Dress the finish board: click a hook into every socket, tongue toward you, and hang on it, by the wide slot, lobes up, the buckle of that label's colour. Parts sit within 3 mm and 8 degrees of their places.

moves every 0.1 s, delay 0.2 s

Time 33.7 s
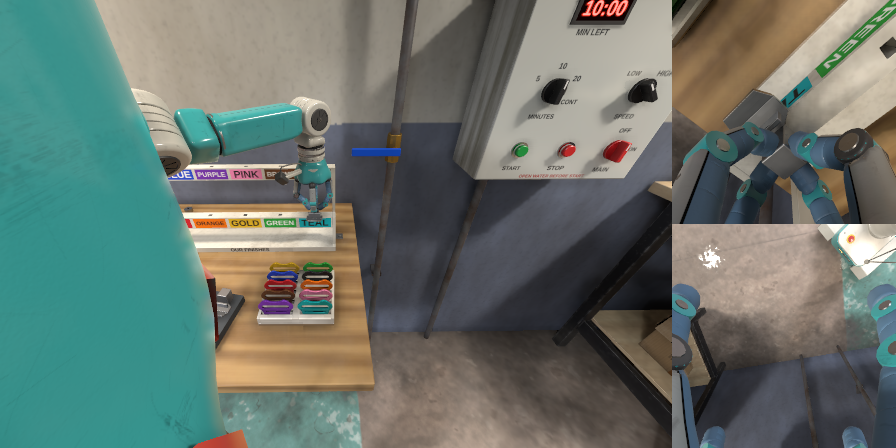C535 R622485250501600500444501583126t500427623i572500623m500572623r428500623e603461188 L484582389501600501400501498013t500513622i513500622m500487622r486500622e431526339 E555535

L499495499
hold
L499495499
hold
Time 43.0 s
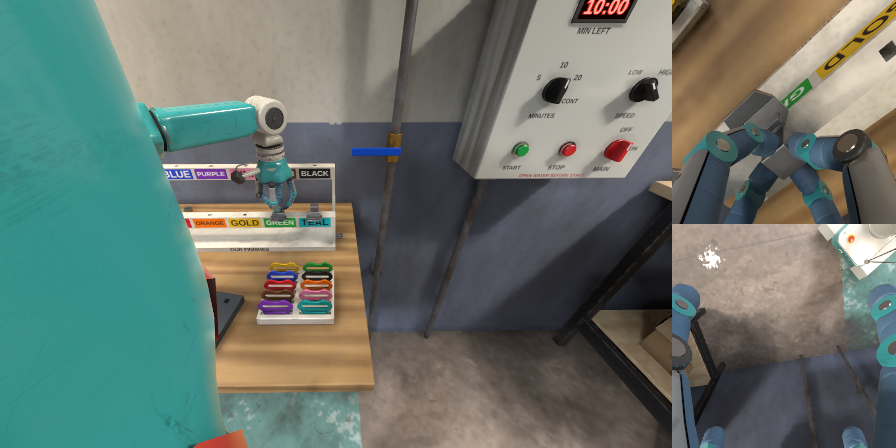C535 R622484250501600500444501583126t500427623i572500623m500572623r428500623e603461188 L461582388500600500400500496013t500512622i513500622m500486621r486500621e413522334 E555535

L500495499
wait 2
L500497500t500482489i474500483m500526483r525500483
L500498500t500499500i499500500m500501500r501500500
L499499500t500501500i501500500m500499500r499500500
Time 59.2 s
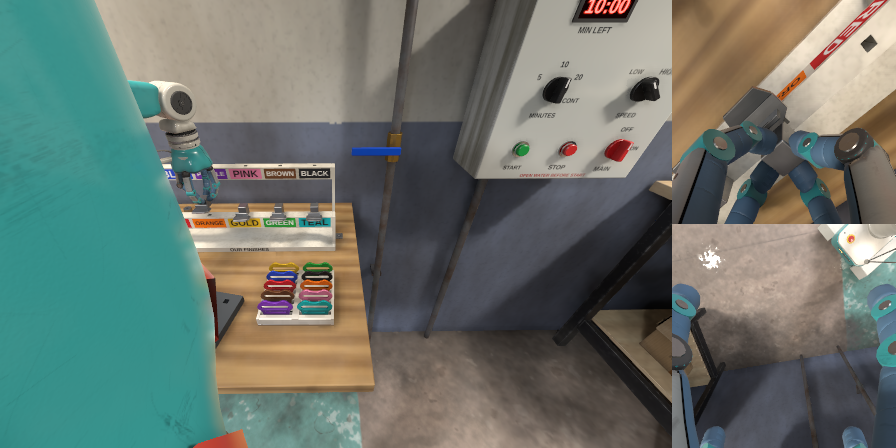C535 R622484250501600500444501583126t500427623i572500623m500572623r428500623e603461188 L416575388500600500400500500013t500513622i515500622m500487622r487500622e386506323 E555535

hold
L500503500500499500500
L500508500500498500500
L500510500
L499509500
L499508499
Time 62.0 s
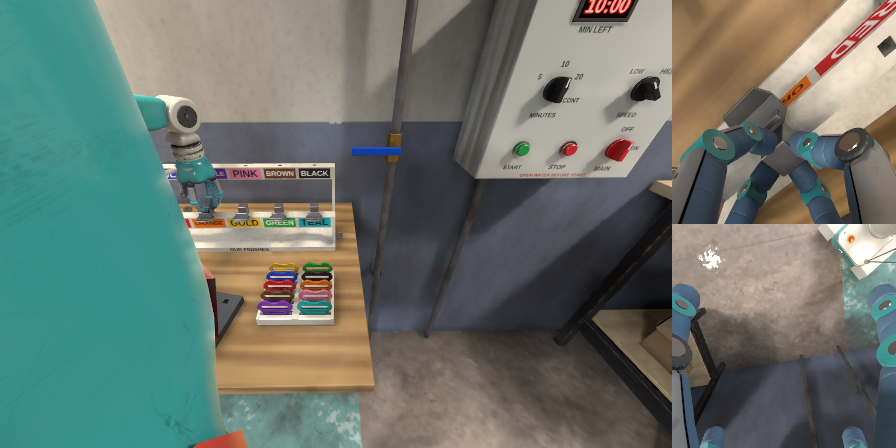C535 R622484250501600499444501583126t500427623i572500623m500572623r428500623e603461187 L416582388500600500400500498013t500513622i515500621m500487622r487500622e388509323 E555535

L499499499t500502500i502500500m500498500r498500500
L499493499t500503499i503500499m500498499r498500499
L499485498t500507500i507500500m500492500r491500500
L500483492m500491500r490500499
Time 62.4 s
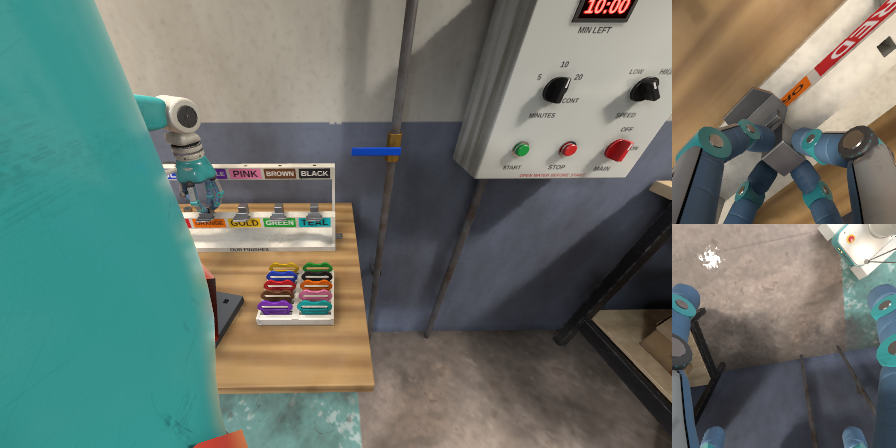C535 R622484250501600500444501583126t500427623i572500623m500572623r428500623e603461187 L416581388500600500400500498019t500516622i517500622m500484623r484500623e388509323 E555535

L500486483t500505501i505500501m500493501r493500500
L499491471500502500500t500503501e484498479
L499497461500504500500e481499471
L497503454500505500500
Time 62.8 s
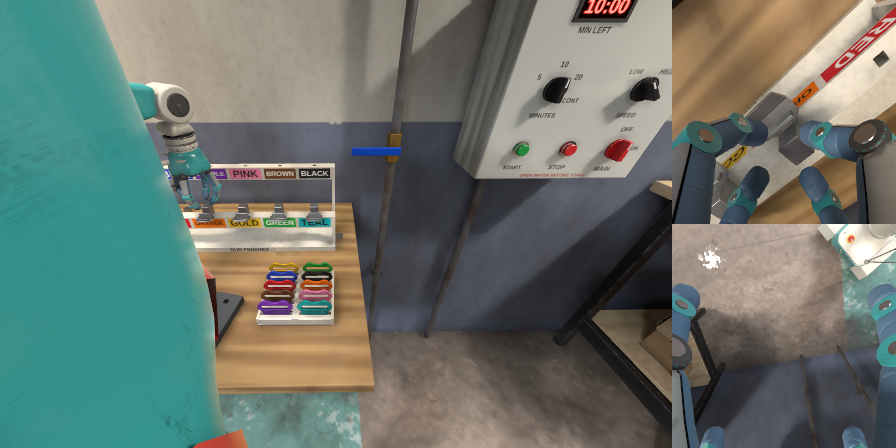C535 R622484250501600500444501583126t500427623i572500623m500572623r428500623e603461188 L416575383500600500400500498034t500523623i523500622m500476623r476500623e384506321 E555535

L494508451500506500500
L493511451500506499500
L492513452499507499500
L492513452499507500500
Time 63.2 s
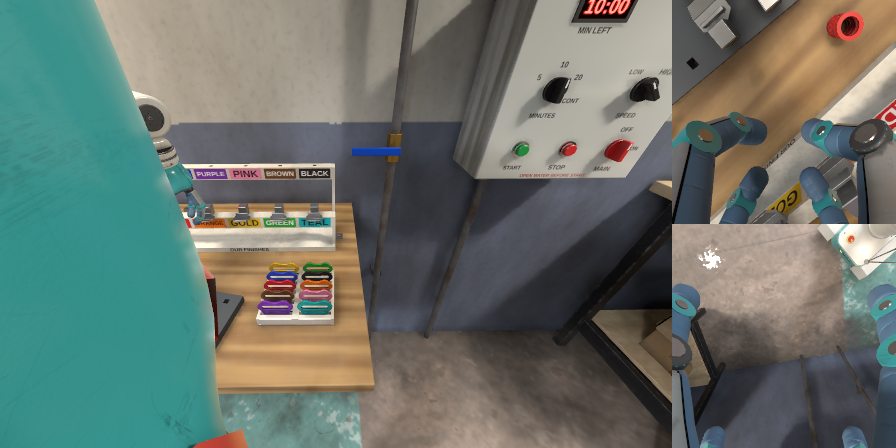C535 R622484250501600500444501583126t500427623i572500623m500572623r428500623e603461188 L414578363500600501400500506035t500524623i524500623m500476623r475500623e376505307 E555535

L492514452500507500500
L492516453500506500500
L492519455499505500500
L494523463500504500500
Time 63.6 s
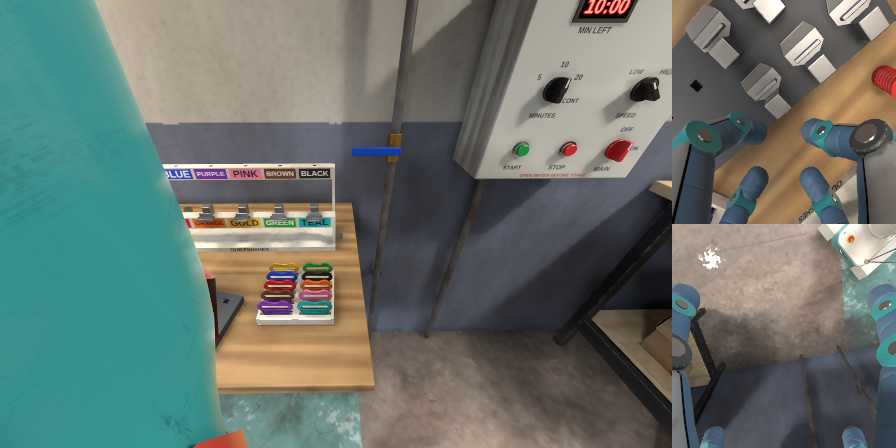C535 R622484250501600500444501583126t500427623i572500623m500572623r428500623e603461188 L411584342500600500401500517035t500524623i524500623m500476623r475500623e370503291 E555535

L496525472500502500500
L497522482e505511486
L498515492e505511492
L499508497e502506497
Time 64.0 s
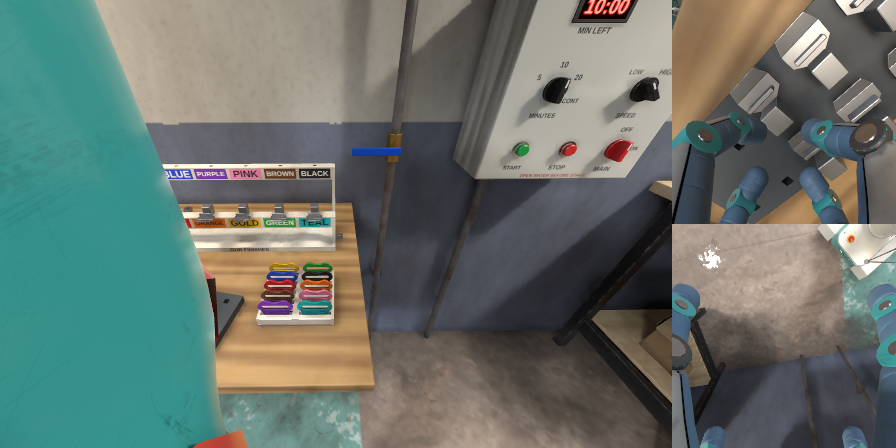C535 R622484250501600500444501583126t500427623i572500623m500572623r428500623e603461188 L409595327500600500402500521035t500524623i524500623m500476623r475500623e369504279 E555535

hold
hold
hold
hold
hold
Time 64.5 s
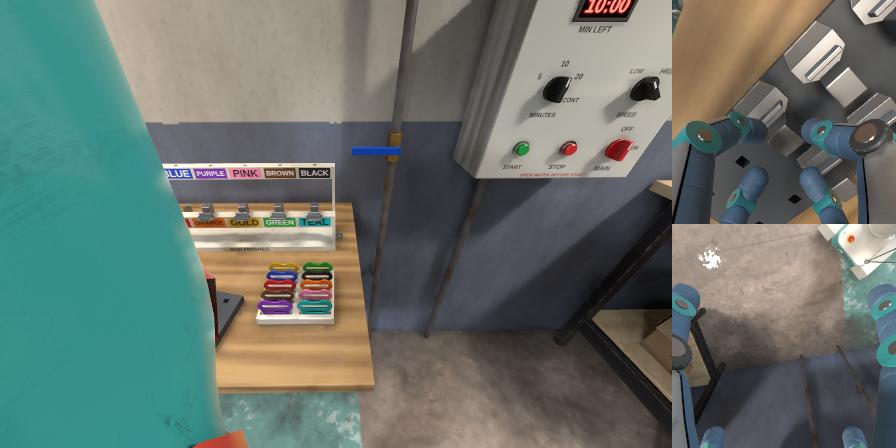C535 R622484250501600500444501583126t500427623i572500623m500572623r428500623e603461188 L408598326500600500402500521035t500524623i524500623m500476623r475500623e370506276 E555535

hold
L500499501
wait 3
L500506500t500495500i496500500m500505500r504500500
L500513500500499500500
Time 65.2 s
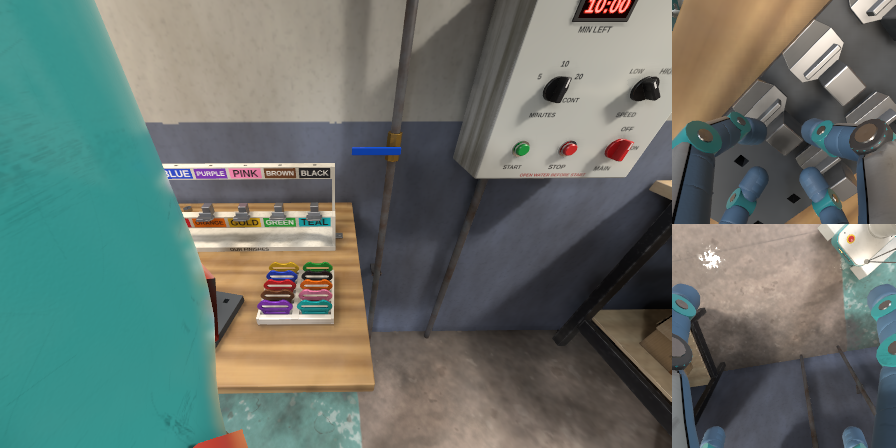C535 R622484250501600500444501583126t500427623i572500623m500572623r428500623e603461188 L408598326500600500402500521035t500524623i524500623m500476623r475500623e370506277 E555535

L500513500t500495500i496500500m500505500r504500500
L500508499t500495500i496500500m500505500r504500500
L500503499t500495500i496500500m500505500r504500500
Lt500495500i496500500m500505500r504500500
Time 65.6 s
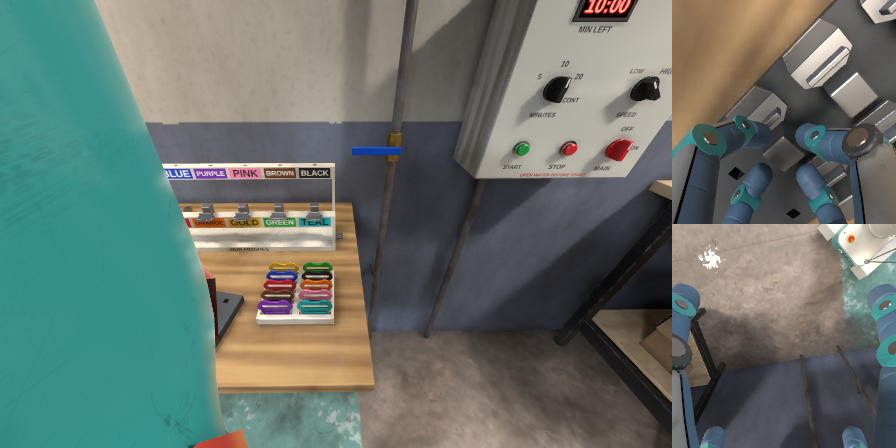C535 R622484250501600500444501583126t500427623i572500623m500572623r428500623e603461188 L408602326500600500402500520026t500520623i521500623m500480623r479500623e372509277 E555535

Lt500495500i496500500m500505500r504500500
Lt500501500i496500500m500503500r504500500
Lt500501499i495500500m500500499r505500500
Lt500491495i490500495m500512494r510500495
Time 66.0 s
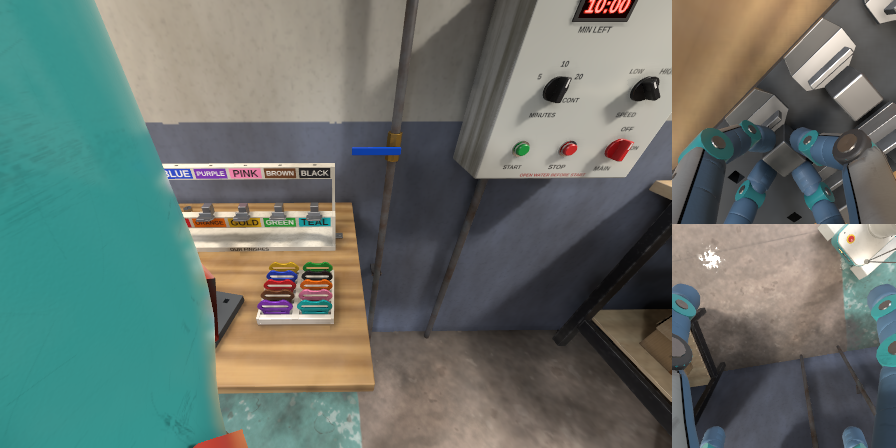C535 R622484250501600500444501583126t500427623i572500623m500572623r428500623e603461188 L409603326500600500402500520018t500515624i516500623m500484624r483500623e372510277 E555535

L499500500t500476486i472500480m500531479r528500480
Lt500467475i460500461m500542460r540500461
L500497500t500466472i459500456m500543455r541500457
L500490500t500467472i459500457r541500458
L500480501
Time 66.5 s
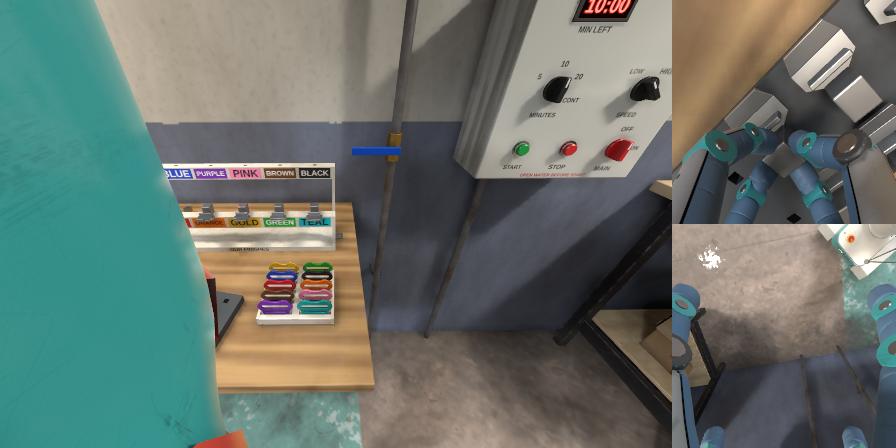C535 R622484250501600500444501583126t500427623i572500623m500572623r428500623e603461188 L408603326500600500402500520014t500513622i514500622m500486623r486500622e372510277 E555535

L499467505
L497459511500499500500e490477504
L494461524500498500500e493481513
L490469538500496500500e496487523
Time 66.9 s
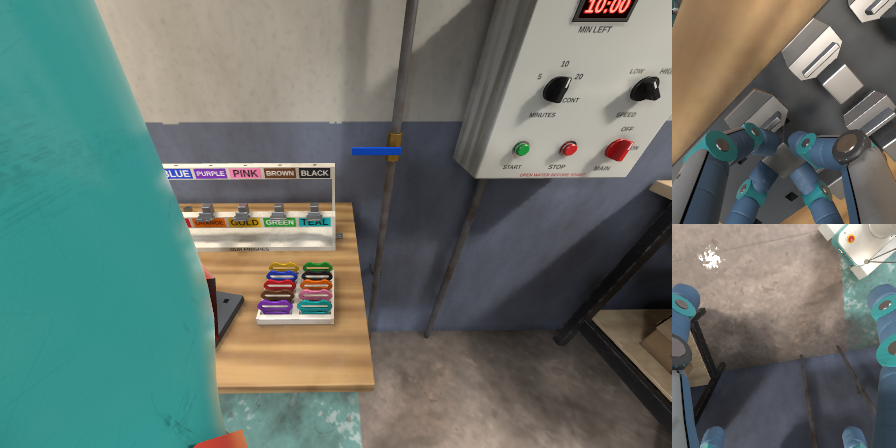C535 R622484250501600500444501583126t500427623i572500623m500572623r428500623e603461188 L408595327500600500402500520013t500513622i513500622m500486622r486500622e369504278 E555535

L487478547500495500500e500494530
L486483552500494500500
L486485553500493500500
L486486552500493500500
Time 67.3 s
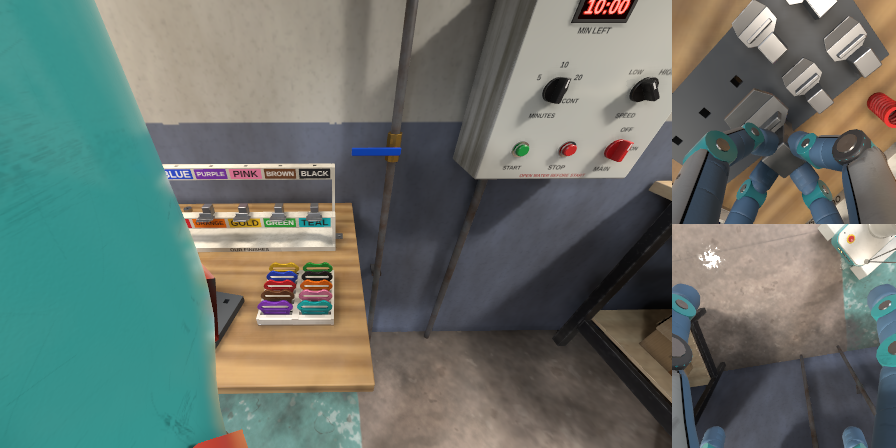C535 R622484250501600500444501583126t500427623i572500623m500572623r428500623e603461188 L404582342500600500401500515013t500513622i513500622m500486622r486500622e368499286 E555535

L486488553501493500500
L487490553501494500500
L488494550500495500500
L490498545
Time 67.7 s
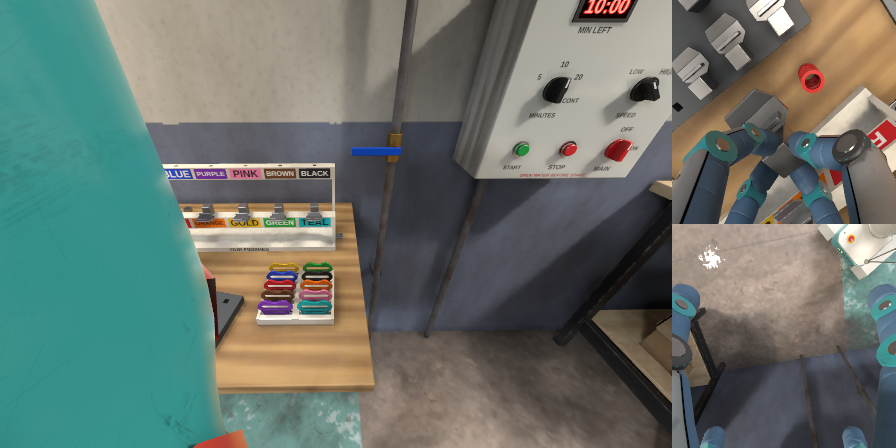C535 R622484250501600500444501583126t500427623i572500623m500572623r428500623e603461188 L399576363500600500400500506013t500513622i513500622m500486622r486500622e371499302 E555535

L493500534500499501500i460499459m500543455r540499460
L495500522
L497500510
hold
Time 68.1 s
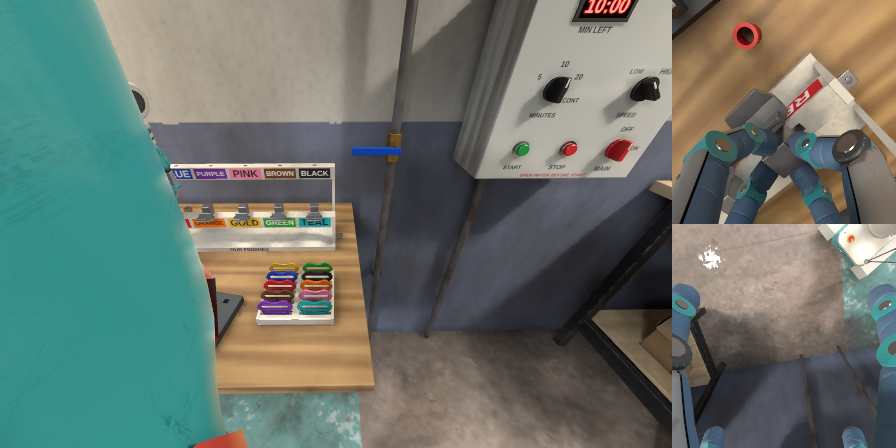C535 R622484250501600500444501583126t500427623i572500623m500572623r428500623e603461187 L395575385500600500400500500013t500513622i513500622m500486622r486500622e379500317 E555535

L499499499501500500500
hold
hold
L499504499500499500500
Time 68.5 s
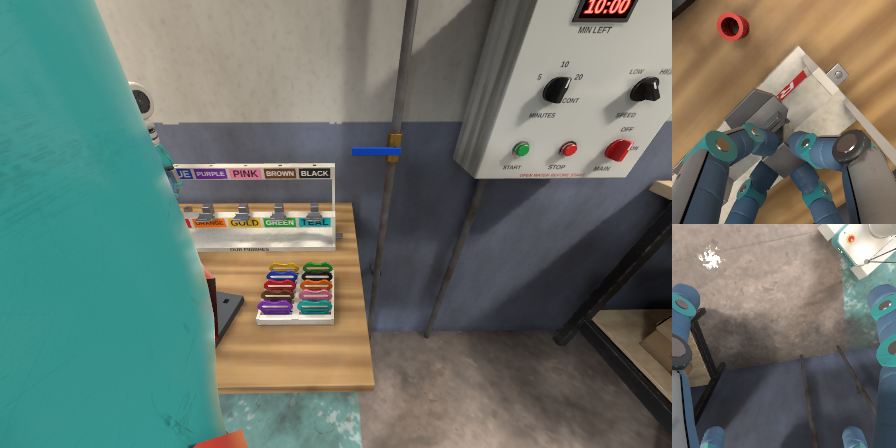C535 R622484250501600500444501583126t500427623i572500623m500572623r428500623e603461188 L394575388500600500400500499013t500513622i513500622m500486622r486500622e381501319 E555535

L499508499500498500500
L499509499
L499509500
L500509500
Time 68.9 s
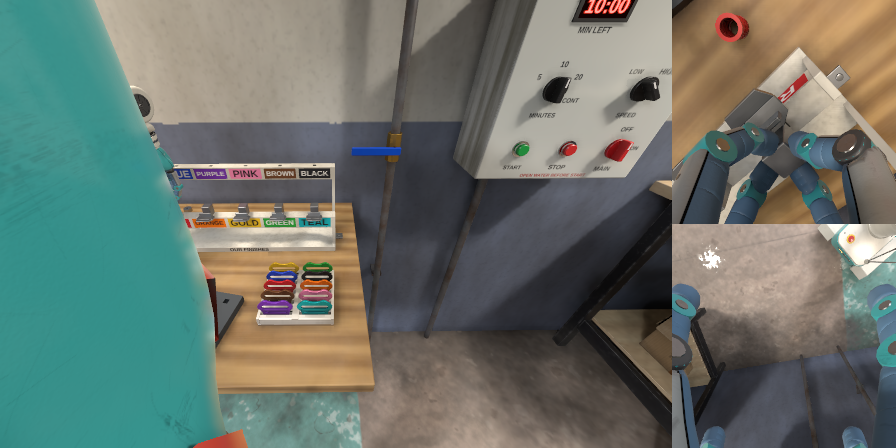C535 R622484250501600500444501583126t500427623i572500623m500572623r428500623e603461188 L394577388500600500400500498013t500513622i513500622m500486622r486500622e381502319 E555535

L500508500
L499504499
L499501499
hold
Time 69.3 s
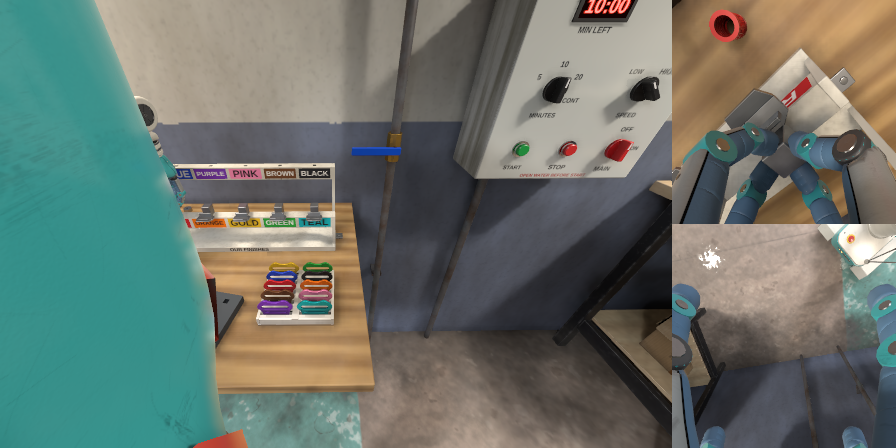C535 R622484250501600500444501583126t500427623i572500623m500572623r428500623e603461188 L394582388500600500400500498013t500513622i513500622m500486622r486500622e383504320 E555535

hold
L499505499
L499509499
L499513499t500467471i460499460m500543454r540499461
L499516499t500467472i460500459m500542456r541500459
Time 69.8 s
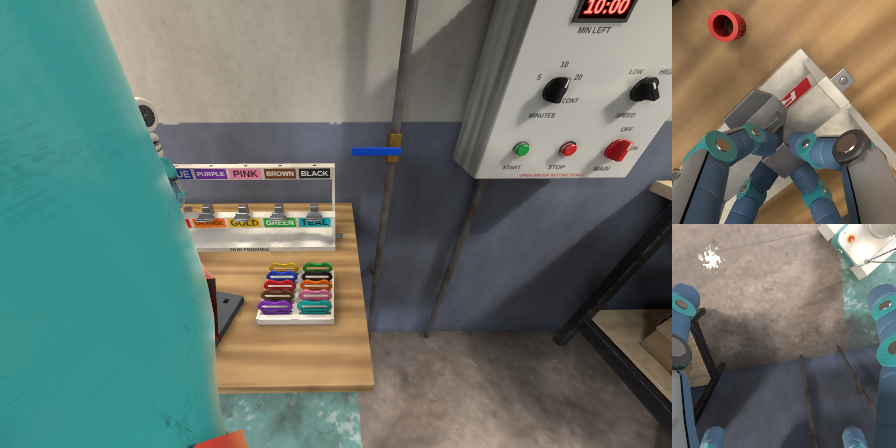C535 R622484250501600500444501583126t500427623i572500623m500572623r428500623e603461188 L394582388500600501400500498013t500512622i513500622m500486622r486500622e383505320 E555535

L499516499
L499515499
L499509499
L499503499
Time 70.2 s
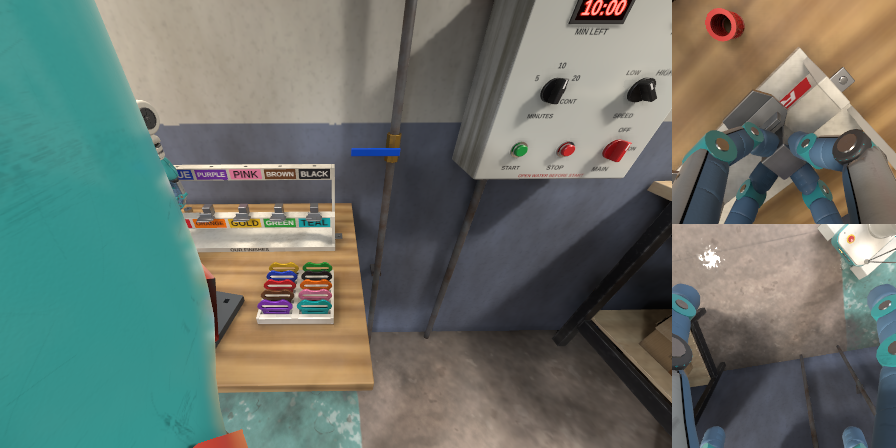C535 R622485250501600500444500583126t500427623i572500623m500572623r428500623e603461189 L394582389500600501400500498013t500512622i513500621m500487622r486500621e383506321 E555535

L499500499
L499496499
hold
hold
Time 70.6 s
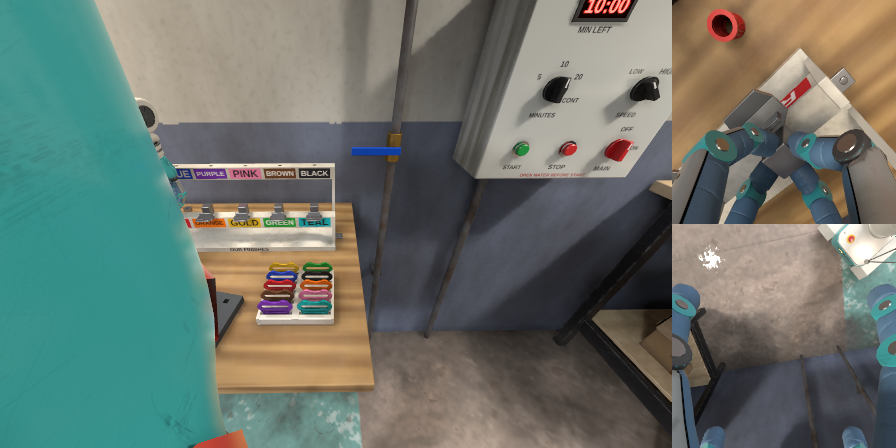C535 R622484250501600500444501583126t500427623i572500623m500572623r428500623e603461188 L394582388500600500400500498013t500512622i513500621m500487622r486500622e383505320 E555535

L499496499
hold
Lt500474480i466500471m500536469r535500471
L499498500t500490495i486500493m500515493r514500493
L499499500t500501500i501500500m500499500r499500500
Lt500502500i501500500m500499500r498500500
L499499500t500503499i502500499m500498499r498500499
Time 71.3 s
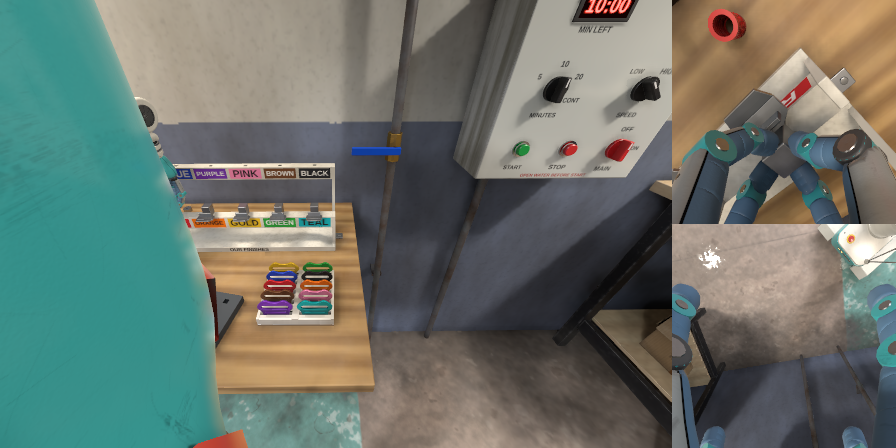C535 R622484250501600500444501583126t500427623i572500623m500572623r428500623e603461187 L394582388500600500400500498014t500513622i514500622m500486623r486500622e383505320 E555535

L499491499t500503499i503500499m500497499r497500499
L500483497t500508500i508500500m500492500r492500500
L500483488500501500500m500491500r493500501
L501487477500502500500t500506501i506500501m500494501
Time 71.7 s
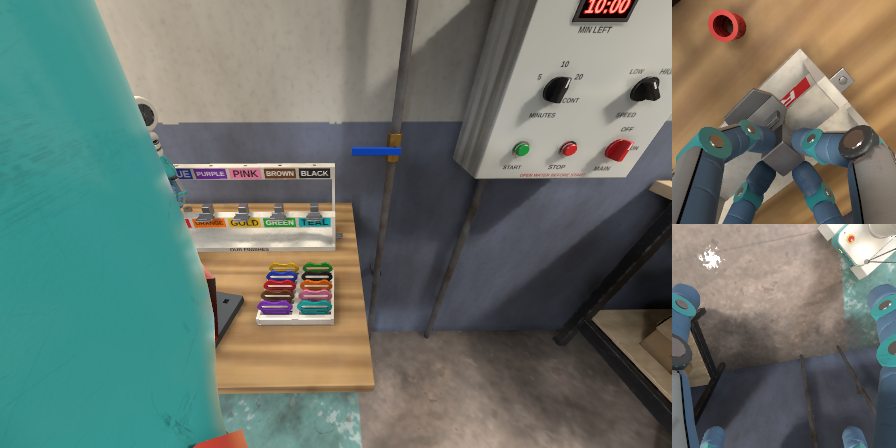C535 R622484250501600500444501583126t500427623i572500623m500572623r428500623e603461187 L394580388500600500400500498021t500517622i517500622m500482623r482500622e382504319 E555535

L505496463500504499500
L510503454500506499500
L517511451500507500500
L523517453500508500500
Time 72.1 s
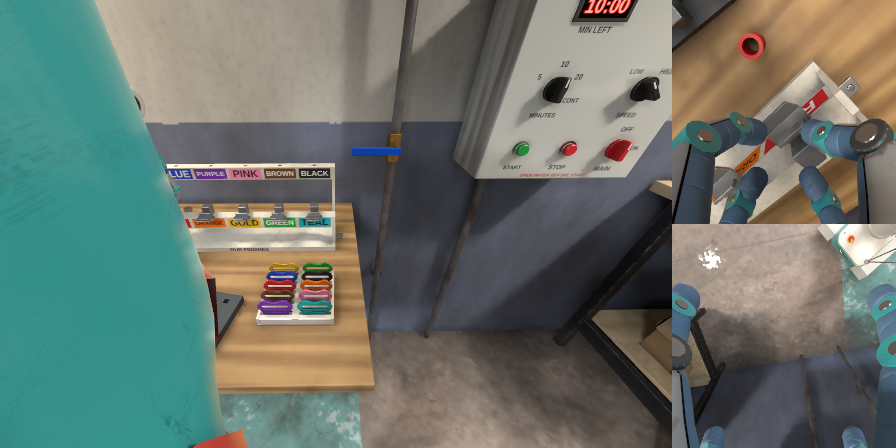C535 R622484250501600499444501583126t500427623i572500623m500572623r428500623e603461188 L395575378500600500400500501036t500524623i524500623m500475623r476500623e376499311 E555535

L526522455499509500500
L526525457499508500500e499514478
L521528463500506499500e503518481
L517531470500504499500e506519485
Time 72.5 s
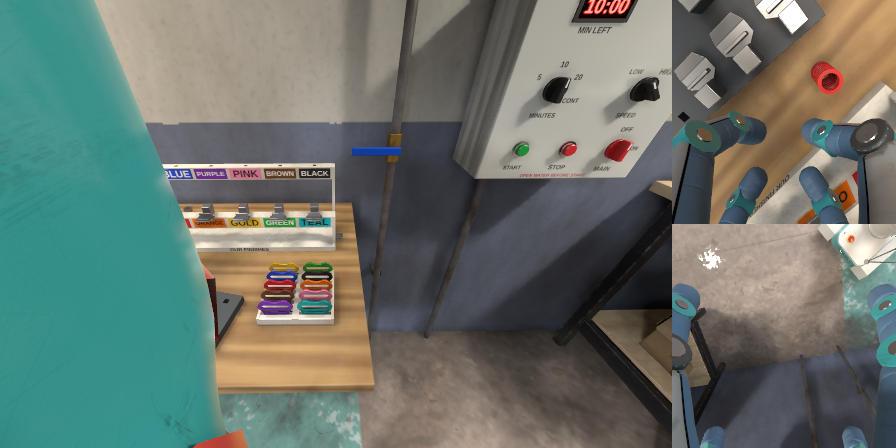C535 R622484250501600500444501583126t500427623i572500623m500572623r428500623e603461188 L404583357500600500401500513037t500525623i524500623m500475623r476500623e371501299 E555535

L511526481e507517492
L505519491
L501510496
hold
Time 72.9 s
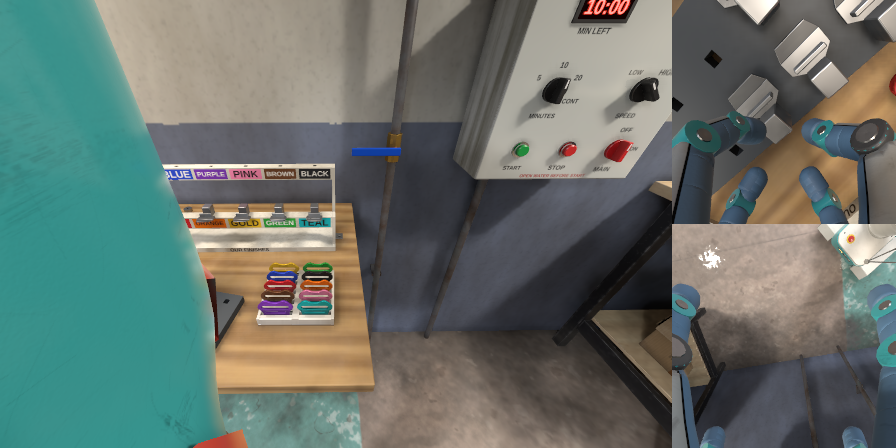C535 R622484250501600500444501583126t500427623i572500623m500572623r428500623e603461188 L412595345500600500402500519037t500525623i524500623m500475623r476500623e373508292 E555535

hold
hold
L500506500t500496500i497500500m500505499r503500500
L500512500500501500500i496500500m500505499r504500500
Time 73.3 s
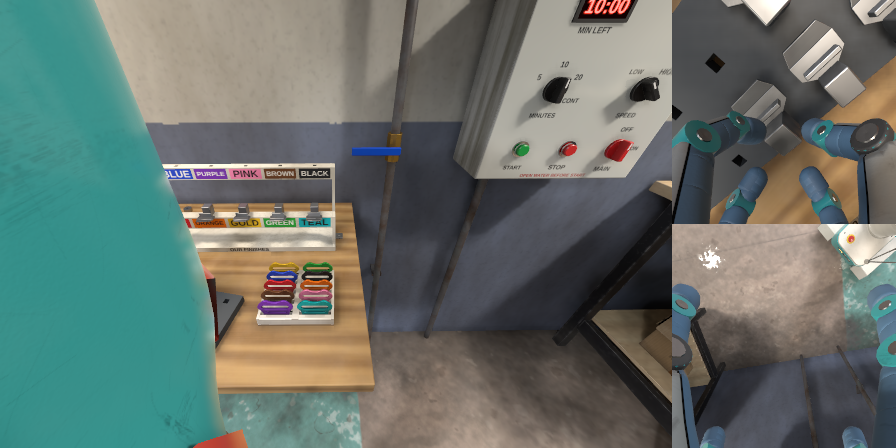C535 R622484250501600500444501583126t500427623i572500623m500572623r428500623e603461188 L412598343500600500402500519037t500525623i524500623m500475623r476500623e374510292 E555535

L500511499t500496500m500505500r504500500
L500507499t500496500i496500500m500504500r504500500
L500504499t500496500i496500500m500504500r504500500
Lt500496500i496500500m500505500r504500500
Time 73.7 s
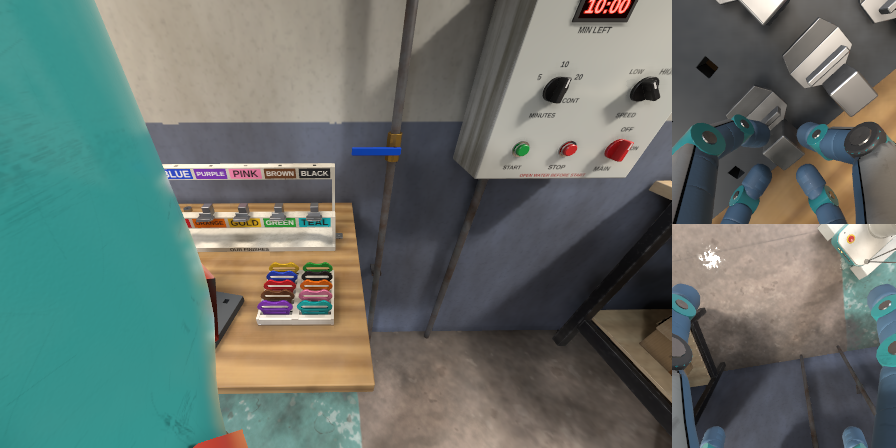C535 R622484250501600500444501583126t500427623i572500623m500572623r428500623e603461188 L412602343500600500402500520028t500520623i521500623m500479623r479500623e375512292 E555535

Lt500496500i496500500m500504500r504500500
Lt500496500i496500500m500505500r504500500
Lt500501500i496500500m500505500r505500500
Lt500501500i498500500m500500499r499500500
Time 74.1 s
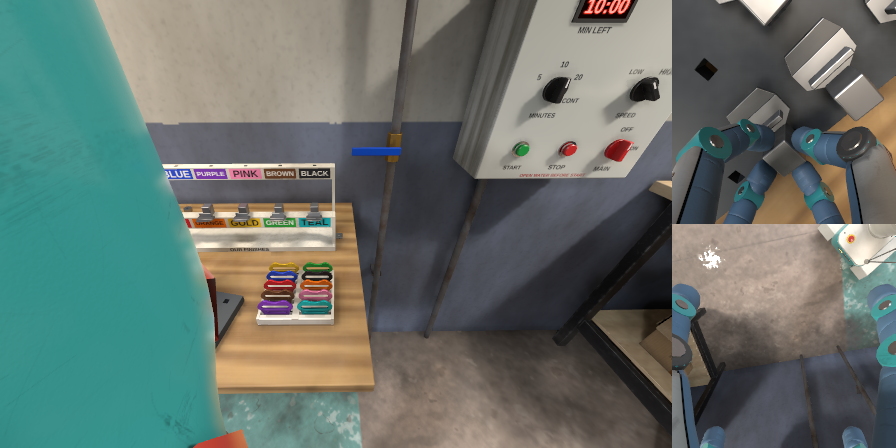C535 R622484250501600500444501583126t500427623i572500623m500572623r428500623e603461188 L412603343500600500402500520019t500516623i517500623m500484623r483500623e375513292 E555535

Lt500485492i481500489m500519488r520500488
L499499500t500472482i465500472m500535471r536500471
L499498500t500472480i463500468m500537469r537500468
L500491500t500475483i467500474m500533474r533500474
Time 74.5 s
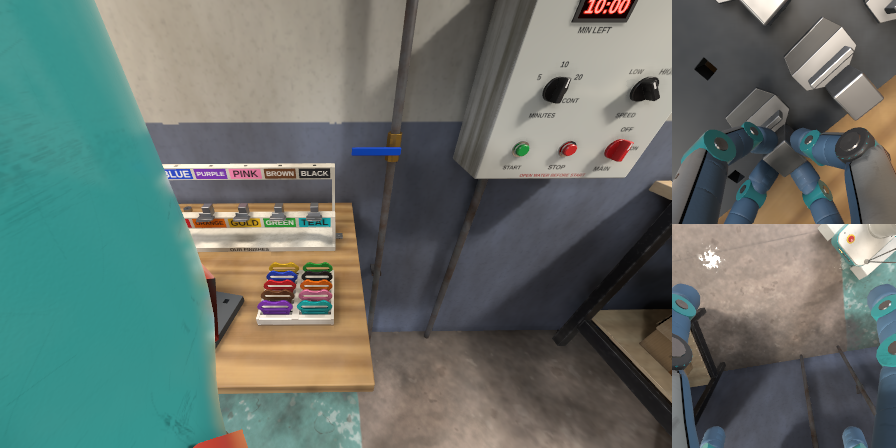C535 R622484250501600500444501583126t500427623i572500623m500572623r428500623e603461188 L412603343500600500402500520015t500514623i514500622m500486622r485500622e375513292 E555535

L500481500t500476483
L502469502
L506460505
L515458512
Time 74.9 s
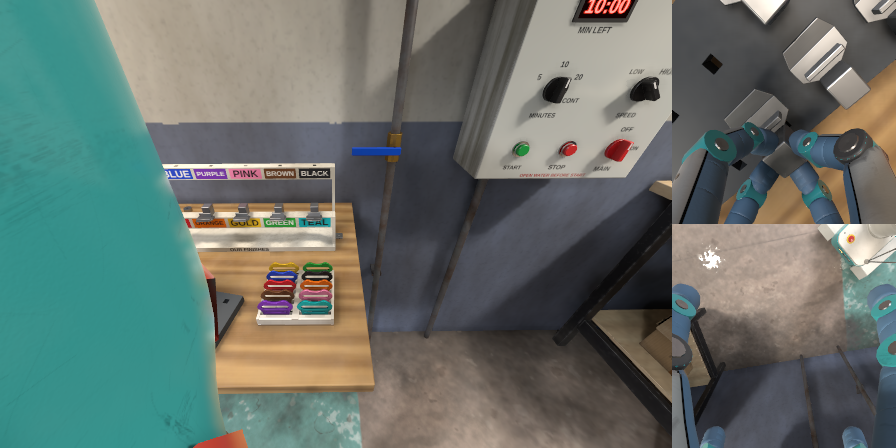C535 R622484250501600500444501583126t500427623i572500623m500572623r428500623e603461188 L412598343500600500402500520013t500514622i514500622m500487622r486500622e374510292 E555535

L524461519500499500500t500473480i464500469m500536469r536500469e503494521
L532468525500498500500t500470476i462500463m500539463r539500463
L536474529500497500500t500468473i459500458m500541458r541500458
L537477530500497500500
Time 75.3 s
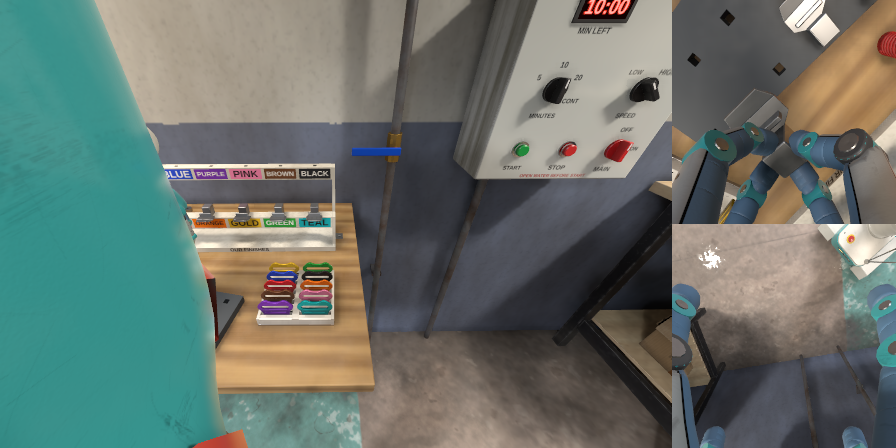C535 R622485250501600500444501583126t500427623i572500623m500572623r428500623e603461188 L420581350500600500402500519013t500513622i514500622m500487622r486500622e372504298 E555535

L537478530500497499500
L537477530500496499500t500472478i463500467m500537467r537500466
L537477530500495500500t500476483i468500475m500533475r533500474
L537477530500495500500
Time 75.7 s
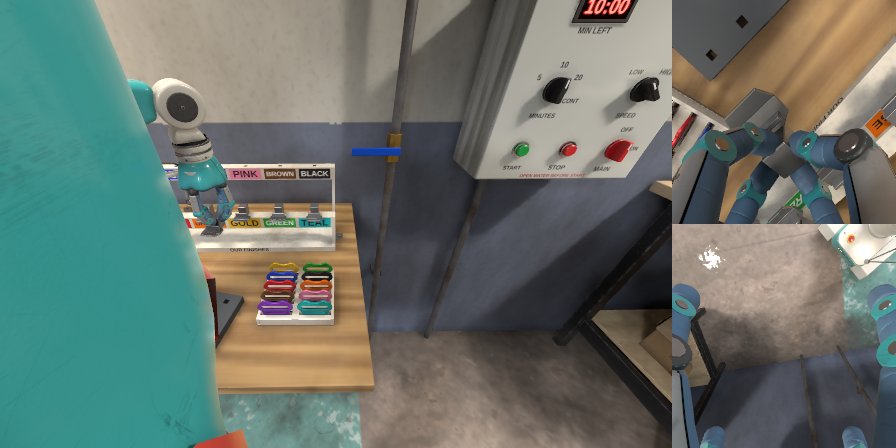C535 R622485250501600500444501583126t500427623i572500623m500572623r428500623e603461187 L437571363500600500401500515013t500513622i513500622m500487622r486500622e380507314 E555535

L537478530500496500500m500533474
L537478530500496500500
L537477529500495499500e537502530
L537477529500496499500e539501528
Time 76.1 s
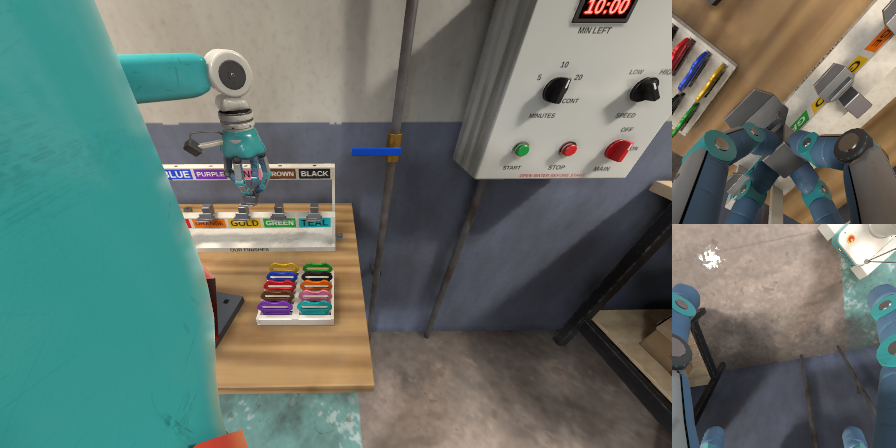C535 R622485250501600500444501583126t500427623i572500623m500572623r428500623e603461187 L453561376500600500400500508013t500513622i514500622m500487622r486500622e393507330 E555535

L537478530500497500500
L535481534501497500500
L533485536501497500500
L529491536
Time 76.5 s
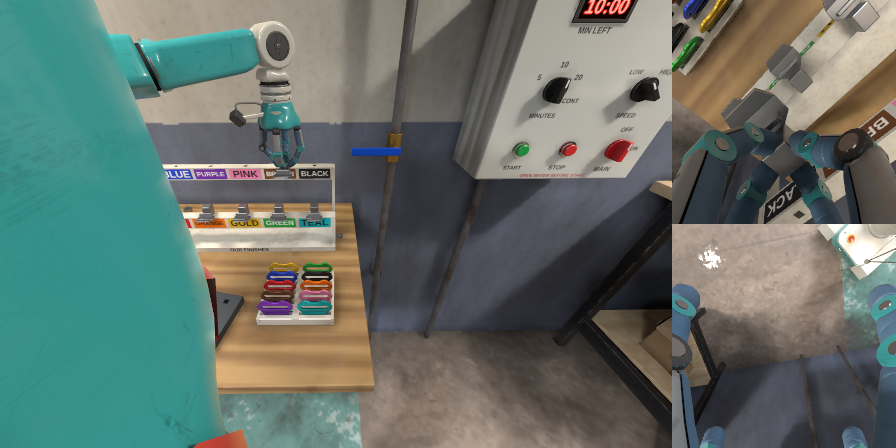C535 R622485250501600500444501583126t500427623i572500623m500572623r428500623e603461187 L470552390500600500400500502013t500513622i514500622m500487622r486500622e411507343 E555535

L524496534t500474481i466499472m500535471r535499471
L516500526t500472478i463499467m500538466r538499466
L509501517t500469474i461499461m500540460r540499460
L503499508t500470475i461499463m500540462r540499462
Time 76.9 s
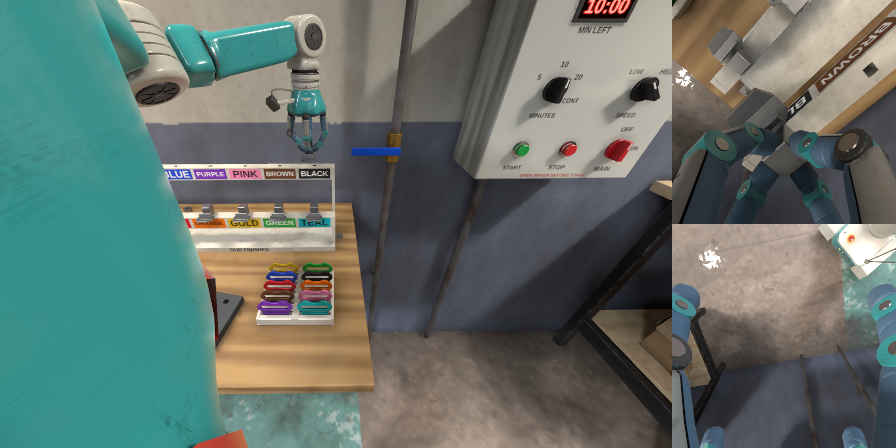C535 R622485250501600500444501583126t500427623i572500623m500572623r428500623e603461187 L482549405500600500400500500013t500513622i514500622m500487622r486500622e430504352 E555535

Lt500474481i466499472m500535471r535499471
Lt500476483i468499475m500533474r533499474
Li468499475r533499474
Li468499475r533499474
